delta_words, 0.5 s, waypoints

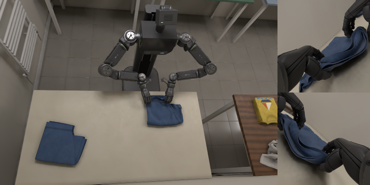R 254 1416 561, 21 86 -46, 28 -51 -81, 35, tips 13 15 104, 18 64 105, 3 63 105, -10 64 103, -23 66 92. L 396 1414 572, -14 86 -49, 15 51 85, 36, tips 12 -15 104, 18 -63 105, 3 -63 105, -11 -64 102, -23 -65 92. Base. Camera 1445, 11 91 41, 99 -12 0

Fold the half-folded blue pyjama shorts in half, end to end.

R left 1 down 3 away 27 tipaway 11 ccw 2 tipleft 4 close 1t500500500i500500500m500500500r500500500l500500500 L left 1 down 4 away 28 tipaway 11 cw 2 tipright 2t500500500i500500500m500500500r500500500l500500500 B500500500
